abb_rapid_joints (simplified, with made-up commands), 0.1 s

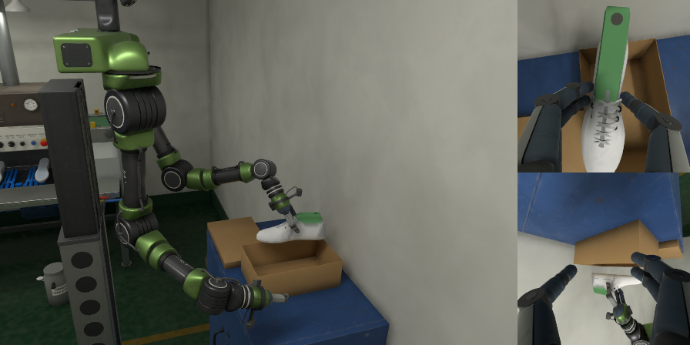R joints 59 -14 99 -108 61 -23, 420 -376 1029, 61 60 -52, -75 65 -13, 78, tips 0 -48 146, 12 47 147, -12 47 146. L joints -33 20 88 22 -71 99, 603 -123 1103, 52 1 -86, -19 -97 -13, 39, tips 0 31 144, 12 -22 146, -12 -26 147. Torso joints 835. Camera 74 -1264 1803, 30 88 -37, 95 -31 2
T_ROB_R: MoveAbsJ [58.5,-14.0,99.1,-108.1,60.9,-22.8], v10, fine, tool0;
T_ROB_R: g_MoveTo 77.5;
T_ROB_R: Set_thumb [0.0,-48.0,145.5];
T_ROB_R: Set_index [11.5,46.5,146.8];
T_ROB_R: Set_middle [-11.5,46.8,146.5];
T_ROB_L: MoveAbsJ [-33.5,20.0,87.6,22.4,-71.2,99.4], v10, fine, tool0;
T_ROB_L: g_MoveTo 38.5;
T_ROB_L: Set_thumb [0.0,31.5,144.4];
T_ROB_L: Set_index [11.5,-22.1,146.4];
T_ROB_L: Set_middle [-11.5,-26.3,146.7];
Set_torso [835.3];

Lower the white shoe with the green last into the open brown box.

T_ROB_R: MoveAbsJ [58.6,-14.1,99.1,-108.0,61.0,-22.8], v10, fine, tool0;
T_ROB_R: g_MoveTo 78.1;
T_ROB_R: Set_thumb [0.0,-47.6,145.5];
T_ROB_R: Set_middle [-11.5,46.6,146.3];
T_ROB_L: MoveAbsJ [-38.3,21.3,85.5,15.5,-64.8,112.9], v300, fine, tool0;
T_ROB_L: g_MoveTo 23.7;
T_ROB_L: Set_thumb [0.0,6.5,136.4];
T_ROB_L: Set_index [11.5,-4.1,139.5];
T_ROB_L: Set_middle [-11.5,-2.3,137.7];
